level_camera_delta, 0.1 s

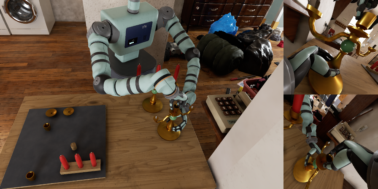R 200 601 531, 0 100 1, 99 0 17, 14, tips 11 20 105, 14 56 105, 5 38 58. L 204 739 532, -85 26 -47, -48 0 88, 32, tips 13 -15 105, 18 -59 105, 3 -60 105. Base. Camera 790, 5 71 71, 100 -7 0

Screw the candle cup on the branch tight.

R500500500500500500502t503498500i499503500m500500499 L500500500500500500486t502480496i499512497m500507498
